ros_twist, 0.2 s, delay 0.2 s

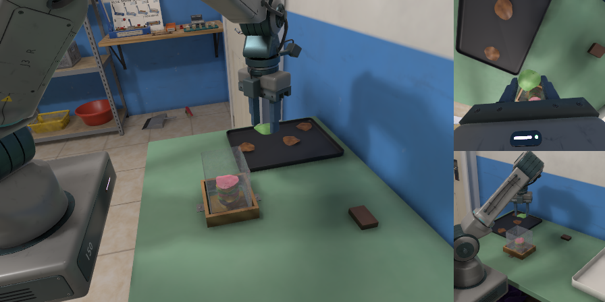R 554 114 149, 1 -1 -100, 49 -87 1, 48. Base. Camera 390 -451 451, 11 84 -53, 98 -18 -9

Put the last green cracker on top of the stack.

twist: {linear: {x: -0.173, y: -0.120, z: 0.000}, angular: {x: 0.00, y: 0.00, z: 0.00}}
gripper: {position: 0.047}
cmd_vel: {linear: {x: 0.000, y: 0.000}, angular: {z: 0.00}}
